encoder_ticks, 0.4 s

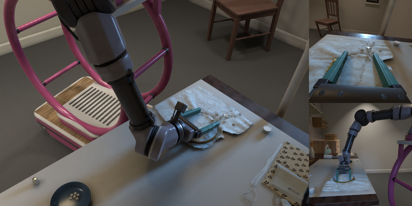R joints 49 86 19 84 27 76 0, 738 -190 20, 25 93 -28, 97 -26 0, 69. Camera 928 -774 634, -41 61 -68, 83 56 0
2610,3029,2268,3005,2350,2911,2043,69

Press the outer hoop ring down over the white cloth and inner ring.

2615,3003,2270,3031,2354,2906,2042,69
